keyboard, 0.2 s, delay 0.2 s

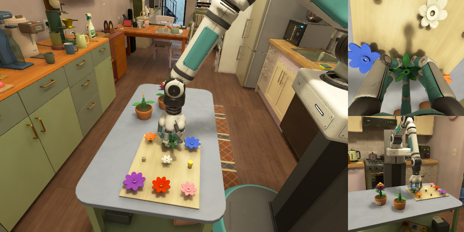R 21 521 573, 0 100 0, -74 0 68, 17, tips 0 -18 145, 15 -5 145, 9 13 145, -9 13 144, -16 -5 145. Base. Camera 546, 4 57 82, 100 -6 0

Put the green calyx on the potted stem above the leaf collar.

> r3 s1 x17 thumb 0 -2 1 index 3 -1 3 middle 2 3 2 ring -3 3 2 little -3 -2 2
